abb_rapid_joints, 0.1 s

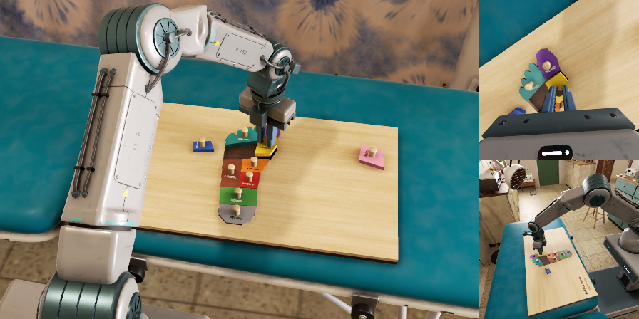R joints -5 53 -28 86 29 49 -12, 632 -133 774, 0 0 -100, -37 -93 0, 13. Torso joints 448. Camera -279 -288 1733, 65 15 -74, 21 -98 -1
MoveAbsJ [-4.7,52.7,-27.9,85.5,29.3,49.2,-11.6], vmax, fine, tool0;
g_MoveTo 13.4;
Set_torso [447.5];

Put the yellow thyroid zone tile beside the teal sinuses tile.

MoveAbsJ [-4.9,52.9,-28.2,85.5,29.7,49.1,-11.7], vmax, fine, tool0;
g_MoveTo 0.4;
